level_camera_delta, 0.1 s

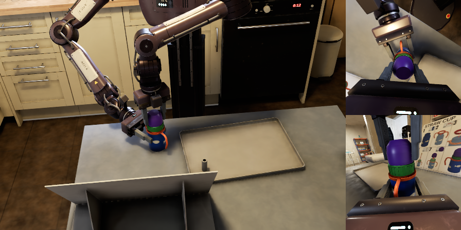R -108 914 1011, 76 9 -65, -65 0 -76, 60. L -107 840 1010, 0 100 -1, 90 0 44, 53. Base. Camera 974, -3 63 77, 100 5 0

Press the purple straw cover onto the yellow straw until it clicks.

R500502500500500501530 L500500500500500500523 B500500500
